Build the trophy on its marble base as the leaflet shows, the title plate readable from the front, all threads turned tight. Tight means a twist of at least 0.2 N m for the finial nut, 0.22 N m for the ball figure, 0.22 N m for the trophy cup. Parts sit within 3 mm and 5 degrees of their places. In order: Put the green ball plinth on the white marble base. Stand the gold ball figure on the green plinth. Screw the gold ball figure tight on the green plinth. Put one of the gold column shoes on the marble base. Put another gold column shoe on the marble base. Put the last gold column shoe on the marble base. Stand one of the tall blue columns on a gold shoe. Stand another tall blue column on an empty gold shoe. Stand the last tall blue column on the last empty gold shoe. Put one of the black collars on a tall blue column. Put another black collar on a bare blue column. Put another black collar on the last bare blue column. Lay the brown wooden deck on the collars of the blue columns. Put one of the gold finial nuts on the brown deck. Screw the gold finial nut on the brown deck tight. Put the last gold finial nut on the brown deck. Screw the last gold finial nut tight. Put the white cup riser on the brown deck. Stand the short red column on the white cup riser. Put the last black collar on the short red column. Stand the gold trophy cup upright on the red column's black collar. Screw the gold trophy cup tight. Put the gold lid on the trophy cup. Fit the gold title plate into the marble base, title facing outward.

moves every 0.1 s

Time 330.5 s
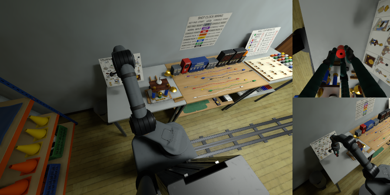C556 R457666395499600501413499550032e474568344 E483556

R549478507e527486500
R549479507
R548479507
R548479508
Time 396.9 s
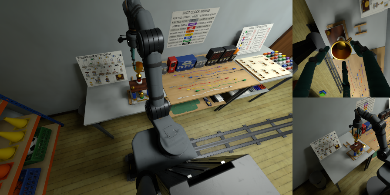C556 R484609395500600500428500569084e503546340 E483556

R500500501500449500500
R500500501500449500500
R500500500500449500500
R500500499500450500500
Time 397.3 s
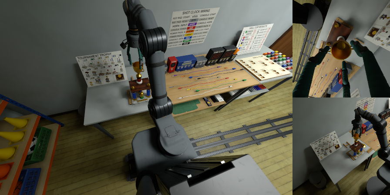C556 R484609396500600501400500499084e505546341 E483556

R500500500500450500500
R500500500500449500500
R500500500499449499500
R500500500500449499500
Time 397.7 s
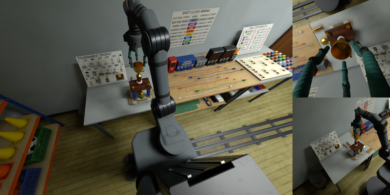C556 R484609396500600500429500430084e508547342 E483556

R500500500500449500500
R500500500500449500500
R501500500500450500500
R500503500500459500500
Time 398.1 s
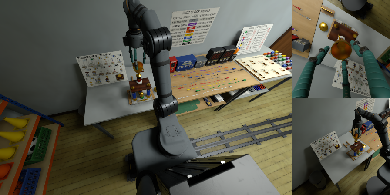C556 R484609396500600500498500400084e510547343 E483556

R500507500500476500500
R500508500500489500500
hold
R499501500
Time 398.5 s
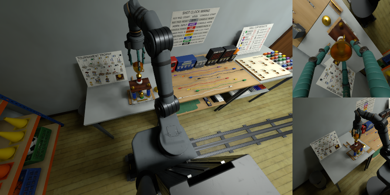C556 R484612396500600500522500403084e510547343 E483556

hold
R500500500
R501500500500500500487
hold
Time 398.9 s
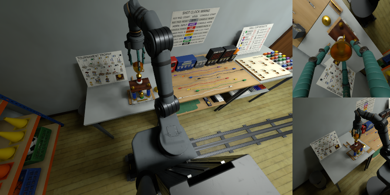C556 R484612396500600500522500402083e510547343 E483556

R500500500500512500500
R500500500500534500500
R500500500499549500500
R500500500499553500500
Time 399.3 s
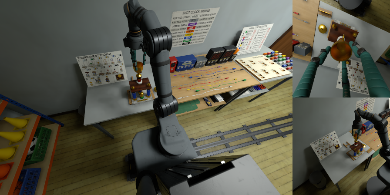C556 R484612396500600500469500405075e509547343 E483556

R500500500500553500500
R500500500500553500500
R500500500500552500500
R500500500500552500500e492499496
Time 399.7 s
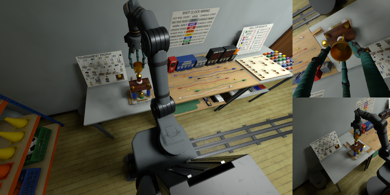C556 R484612396500600500410500456074e507546342 E483556

R500500500500553500500
R500500500500553501500
R500500500500553501500
R500500500500553501500
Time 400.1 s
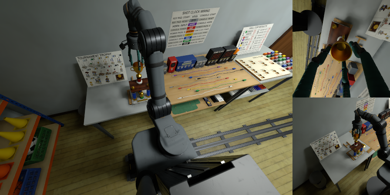C556 R484612396500600500406500534074e504546341 E483556

R500500500500552501500
R500500500500552501500
R500500500500553501500
R500500500500553501500
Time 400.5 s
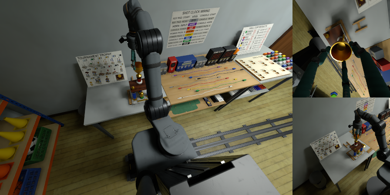C556 R484612396500600500459500591074e502547340 E483556

R500500500500553501500
R500500500500552501500
R500500500500552501500
R500500500500553501500
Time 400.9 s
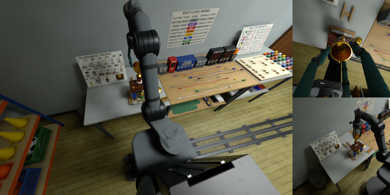C556 R484612396500600500537500593074e499547339 E483556

R500500500500553501500
R500500500500553500500
R500500500500553500500
R500500500500552500500
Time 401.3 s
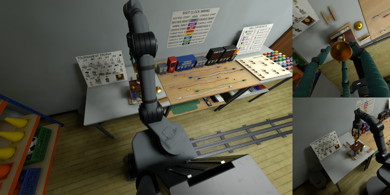C556 R484612395500600500593500537074e497549339 E483556

R500500500500552500500
R500500500500553500500
R500499500500541500500
R500499500500519500500
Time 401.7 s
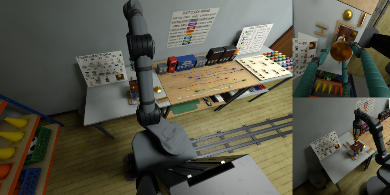C556 R484612396500600500596500473074e495550339 E483556

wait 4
R501499500
hold
hold
R501499500500500500510
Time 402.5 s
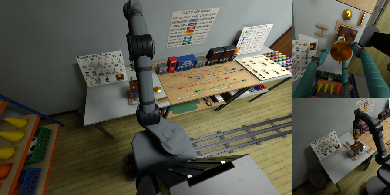C556 R484612395500600500596500472075e495550339 E483556

R501499500500500500509
hold
hold
R499497500500496500500
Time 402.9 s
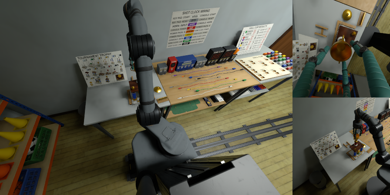C556 R484612396500600500596500473084e495550339 E483556

R499493499500489500500
R500492499500476500500
R501496500500460500500
R500500501500451500500
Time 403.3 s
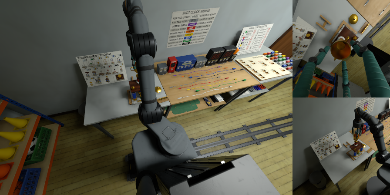C556 R484609396500600500598500518084e496549339 E483556

R500500500500448500500
R500500500500447500500
R500500500500448500500
R500500500500448500500
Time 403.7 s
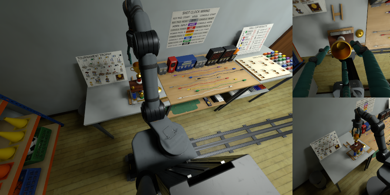C556 R484609396500600500556500583084e499548340 E483556

R500500500500448500500
R500500500500448500500
R500500500500448500500
R500500500500448500500
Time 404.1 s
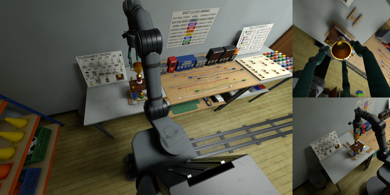C556 R484610395500600500480500598084e501547340 E483556

R500500500500448500500
R500500500500447500500
R500500500500447500500
R500500500500448500500
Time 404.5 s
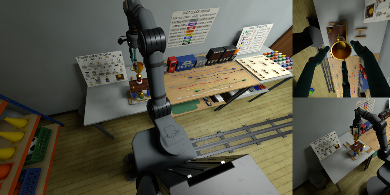C556 R484609395500600501416500554084e504546341 E483556

R500500500500448500500
R500500500500448500500
R500500500500448500500
R500500500500448500500
